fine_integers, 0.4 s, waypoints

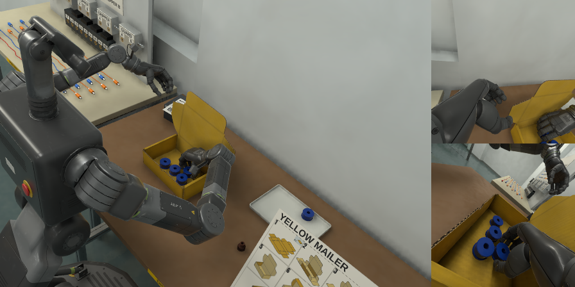R 484 -29 24, 1 18 -98, 2 98 18, 40, tips 15 20 124, 21 75 126, 4 75 125, -12 70 122, -27 73 109. L 548 211 223, -1 -77 -64, -100 1 0, 36, tips 15 -21 125, 21 -72 125, 4 -72 125, -13 -73 122, -27 -74 109. Base. Camera -322 -838 1171, 57 49 -66, 73 -68 12
48358,-2934,2433,269,31229,2799,4000,1508,2011,12441,2140,7486,12559,367,7537,12523,-1222,7041,12206,-2687,7317,10909,54808,21118,22319,16860,-17108,7934,3608,1479,-2100,12458,2054,-7181,12522,396,-7234,12546,-1267,-7278,12155,-2699,-7444,10897,0,0,0

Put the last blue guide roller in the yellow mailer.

48354,-2913,2451,267,31227,2801,5469,1508,1240,12436,2141,8187,12549,366,8127,12526,-1222,8158,12209,-2785,8388,10904,54789,21117,22323,16870,-17110,7918,3621,1505,-2056,12428,2053,-7182,12496,400,-7271,12495,-1265,-7198,12155,-2708,-7380,10896,0,-3,1
